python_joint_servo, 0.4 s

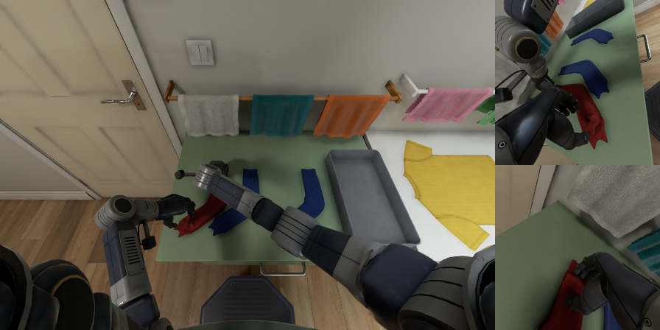R joints -35 42 -28 35 -17 -57 69, 539 132 829, 0 0 -100, 100 -5 0, 44, tips 15 18 124, 21 76 125, 4 77 125, -13 77 122, -27 79 109. L joints 20 -7 7 103 37 -88 -78, 351 224 878, 0 0 -100, -62 79 0, 46, tips 15 -16 124, 21 -77 125, 4 -77 125, -13 -78 122, -28 -80 109. Torso joints 708. Base. Head 0 55. Camera 105 1 1559, 57 0 -82, 0 -100 0
right.servo_j([-0.602, 0.740, -0.486, 0.618, -0.295, -0.988, 1.206])
right.gripper.move(0.044)
right.move_thumb(0.015, 0.018, 0.124)
right.move_index(0.021, 0.076, 0.125)
right.move_middle(0.004, 0.077, 0.125)
right.move_ring(-0.013, 0.077, 0.122)
right.move_little(-0.027, 0.079, 0.109)
left.servo_j([0.349, -0.127, 0.125, 1.803, 0.651, -1.542, -1.354])
left.gripper.move(0.046)
left.move_thumb(0.015, -0.016, 0.124)
left.move_index(0.021, -0.077, 0.125)
left.move_middle(0.004, -0.077, 0.125)
left.move_ring(-0.013, -0.078, 0.122)
left.move_little(-0.028, -0.080, 0.109)
torso.move(0.708)
base.move(0.000, 0.000, 0.000)
head.move(0.000, 0.961)

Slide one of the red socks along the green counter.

right.gripper.move(0.035)
right.move_thumb(0.015, 0.023, 0.124)
right.move_index(0.021, 0.071, 0.125)
right.move_middle(0.004, 0.072, 0.125)
right.move_ring(-0.013, 0.070, 0.122)
right.move_little(-0.027, 0.073, 0.109)
